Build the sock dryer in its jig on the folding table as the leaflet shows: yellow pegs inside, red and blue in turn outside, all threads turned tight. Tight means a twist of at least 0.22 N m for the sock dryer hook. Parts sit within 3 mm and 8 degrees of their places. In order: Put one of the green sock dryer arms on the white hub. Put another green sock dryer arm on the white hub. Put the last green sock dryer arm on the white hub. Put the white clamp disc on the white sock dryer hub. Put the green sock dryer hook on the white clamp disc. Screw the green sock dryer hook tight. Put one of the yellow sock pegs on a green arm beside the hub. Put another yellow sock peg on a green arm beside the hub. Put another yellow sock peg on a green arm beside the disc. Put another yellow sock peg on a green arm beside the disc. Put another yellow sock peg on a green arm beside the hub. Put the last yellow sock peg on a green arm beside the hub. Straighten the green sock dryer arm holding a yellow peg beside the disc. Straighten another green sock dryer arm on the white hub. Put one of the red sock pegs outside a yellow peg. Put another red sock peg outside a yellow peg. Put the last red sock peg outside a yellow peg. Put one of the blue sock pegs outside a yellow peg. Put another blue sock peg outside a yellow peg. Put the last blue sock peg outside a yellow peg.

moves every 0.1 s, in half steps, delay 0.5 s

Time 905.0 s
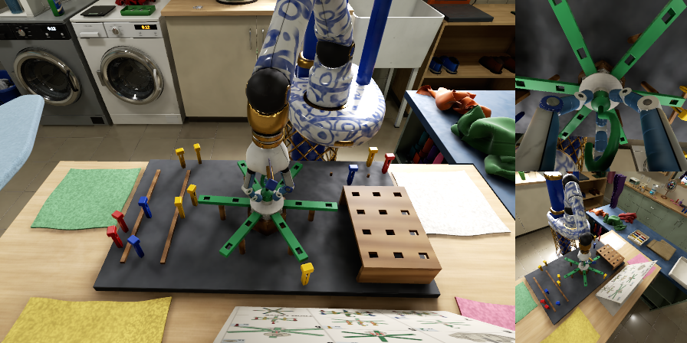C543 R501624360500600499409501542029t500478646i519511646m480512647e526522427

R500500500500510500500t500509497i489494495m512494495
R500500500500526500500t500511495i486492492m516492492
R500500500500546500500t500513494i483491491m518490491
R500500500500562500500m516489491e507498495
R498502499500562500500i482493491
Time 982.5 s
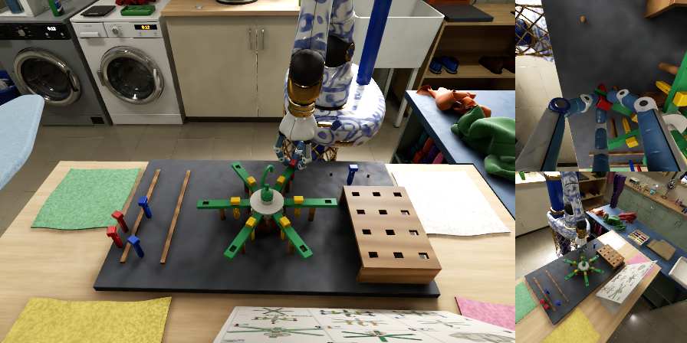C543 R519630393496600496449495414018t500486646i516510647m484509647e536508449

hold
R500484500
R500470500
R499462502
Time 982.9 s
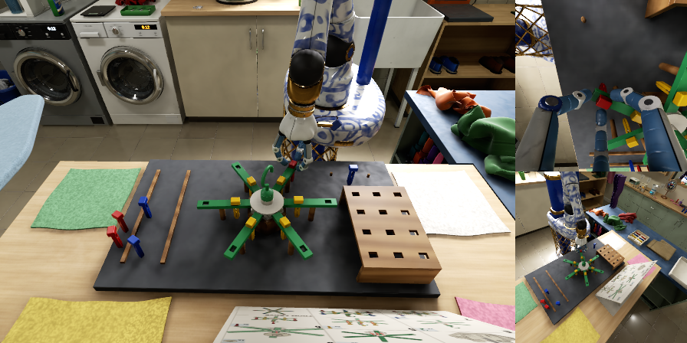C543 R519630393496600496449495414032t500476647i521512646m479512647e536508449

R499468502
R498480499
hold
hold
hold
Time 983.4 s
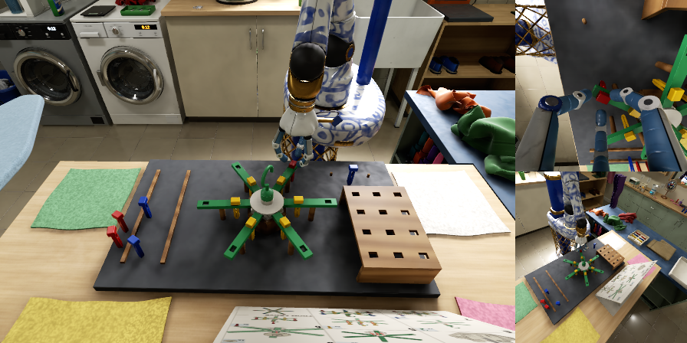C543 R519626393496600496449495414032t500476647i521512646m479512647e537507451

B500498500
B500491500
B500480500
R497500501 B500470500
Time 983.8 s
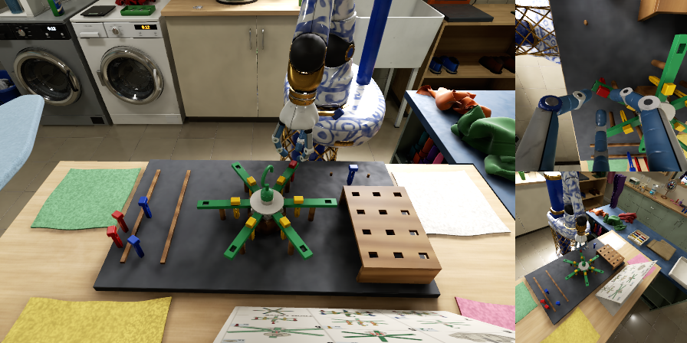C543 R519622393496600496449495414032t500476647i521512646m479512647e539506454

B500461500
B499454500
B499450500
B500447500
B500447500
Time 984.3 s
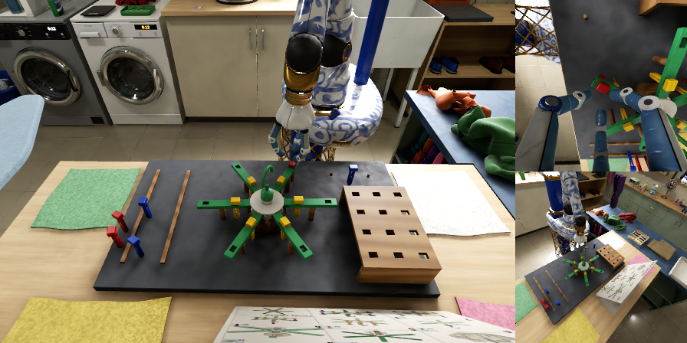C543 R515622393496600496449495414032t500476647i521512646m479512647e535506454

B499450500
B499455500
B500462501
B500471500
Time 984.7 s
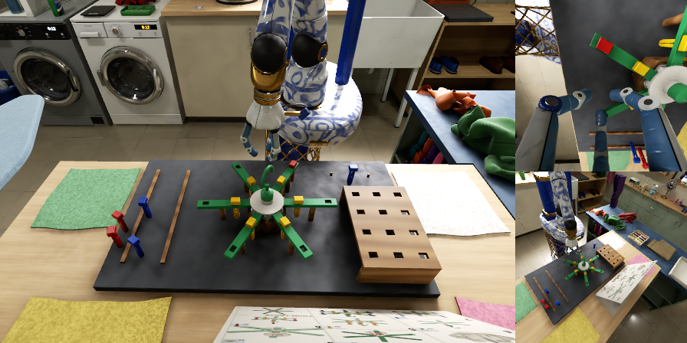C543 R496622394496600496449495414032t500476647i521512646m479512647e517506454

B500481500
hold
hold
hold
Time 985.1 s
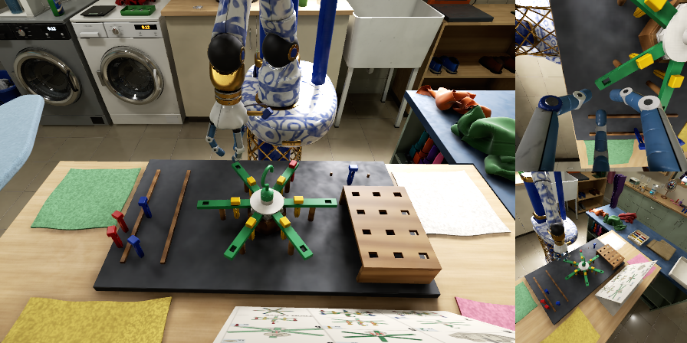C543 R476622394497600496449495414032t500476647i521512646m479512647e496506454

hold
hold
hold
R486500488500496500500
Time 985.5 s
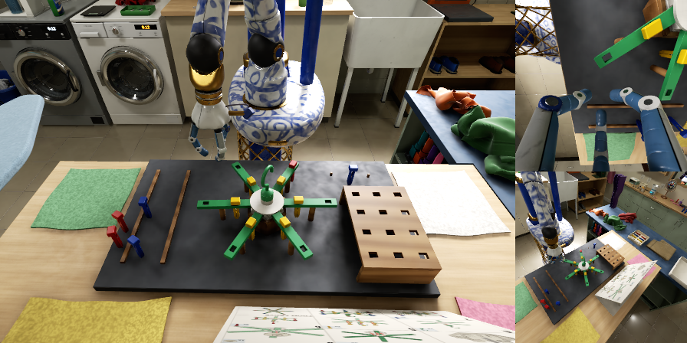C543 R467622394497600496449495414032t500476647i521512646m479512647e487506454

R467502472500492500500
R443504453501488498500
R426506438503484499500
R416506431503482499500
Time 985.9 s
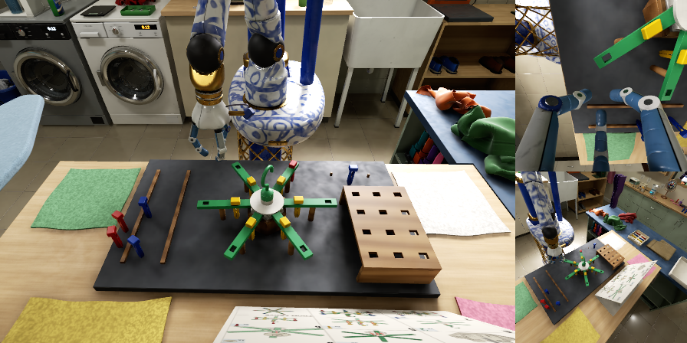C543 R467622394496600496449495414032t500476647i521512646m479512647e488506454

R415506428500482500500
R414506430500482500500
R414506430500482500500
R413508428500480500500
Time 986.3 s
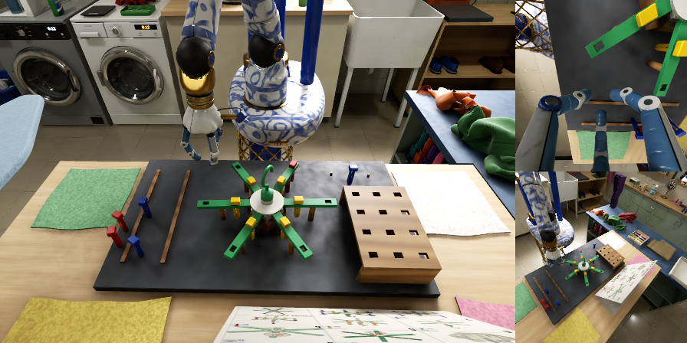C543 R461622389497600496454496411032t500476647i521512646m479512647e482508450

R413506428500480500500
R415506428500482500500
R420506433500484500500
R437506446499486502500
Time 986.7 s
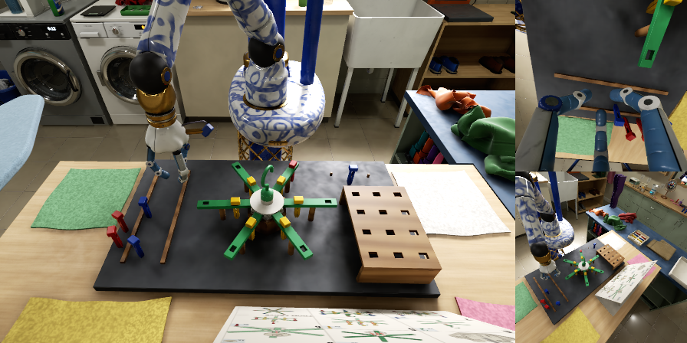C543 R443623374499600498466498406032t500476647i521512646m479512647e469518439

R458504463499490502500
R479500480
hold
R500500500
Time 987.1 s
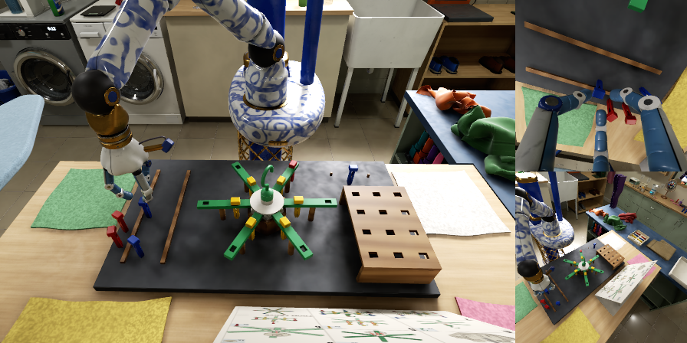C543 R425625359501600499479500402032t500476647i521512646m479512647e457532428

hold
R500500500500498500500
R500504500500486500500
R499512502499476502500
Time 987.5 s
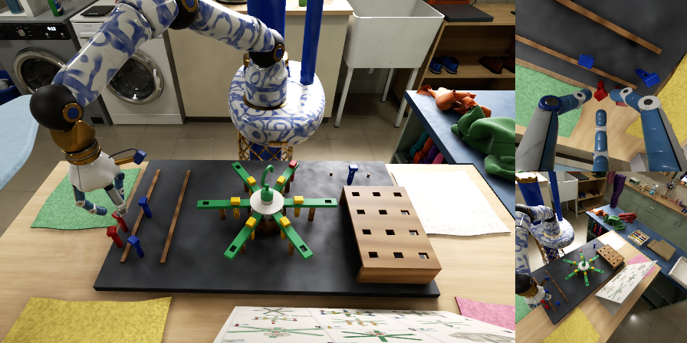C543 R415625351501600500486500401032t500476647i521512646m479512647e452544420

R499518502497478501500
R499520502498484499500
R499522502500492500500
R500522500
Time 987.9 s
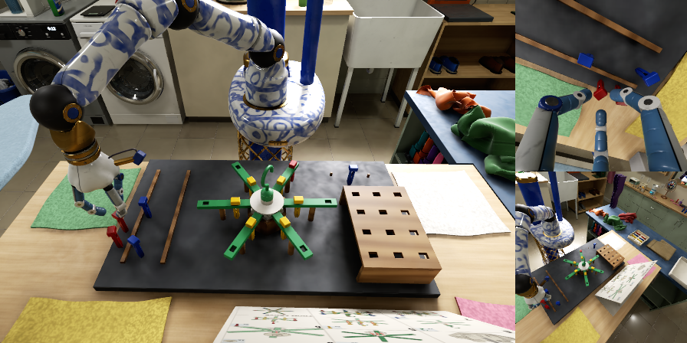C543 R415625351500600500487500401032t500476647i521512646m479512647e452544421

hold
R500504500
hold
Rt500506500i496498500m505497500
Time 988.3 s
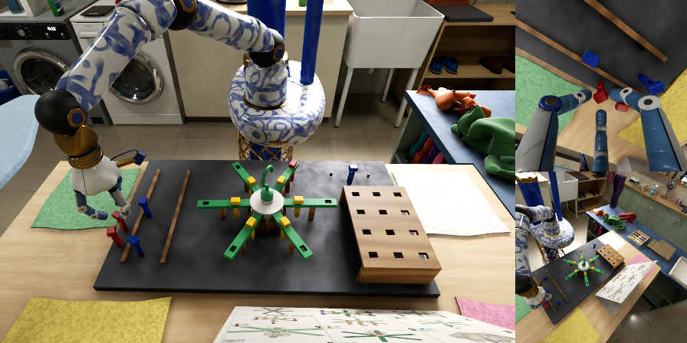C543 R415629351500600499501499400032t500476647i521512646m479512647e451545421

hold
Rt500506500i496498500m505497500
Rt500506500i496498500m505497500
Rt500506500i496498500m505497500
Rt500501499i496498500m501499499
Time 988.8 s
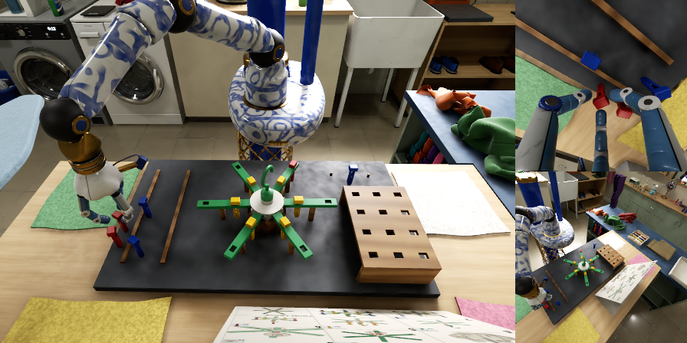C543 R415632351500600499502499400032t500476647i521512646m479512647e451546421

Rt500503498i497498498m504497497
Rt500507496i493496496m509495495
hold
hold
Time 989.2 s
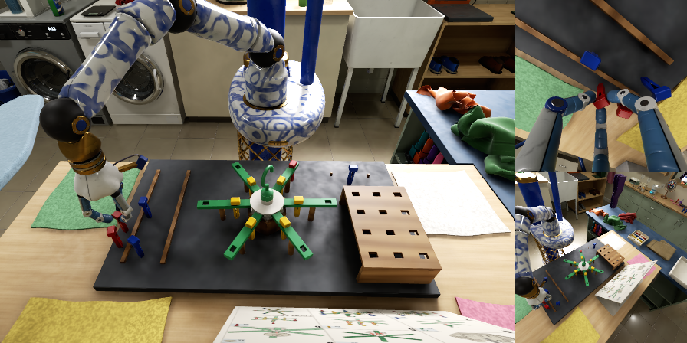C543 R415632351500600499502499400020t500483647i516509647m484509647e451546421

Rt500506498m507495497
hold
R499500502
hold
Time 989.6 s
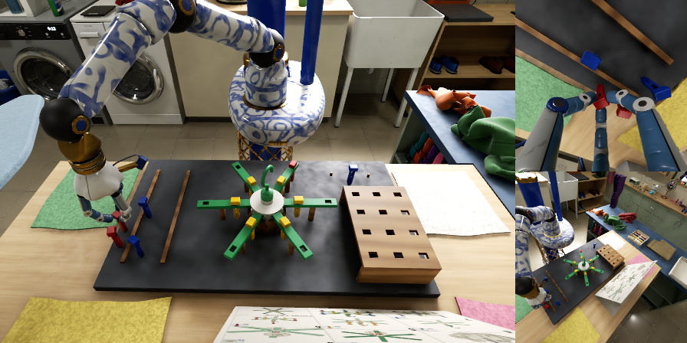C543 R415632351500600499502499400017t500484647i515509646m485508647e451546421

hold
hold
R502480501
R506460501500498500500e501484512
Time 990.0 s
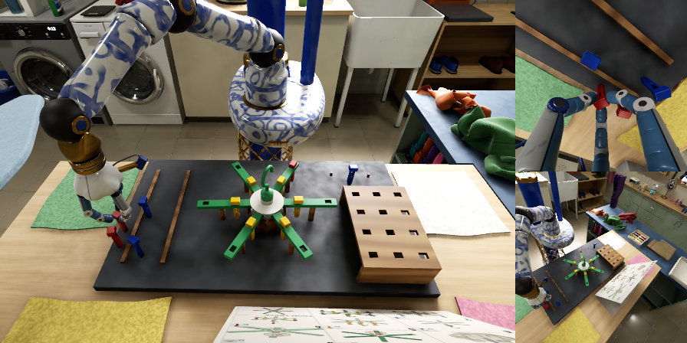C543 R415632351500600499502499400016t500485647i515509646m486509647e451546421

R522442504500492500500
R539436506500486500500
R564442510500480500500
R580454513500474500500
R595470516501470498500
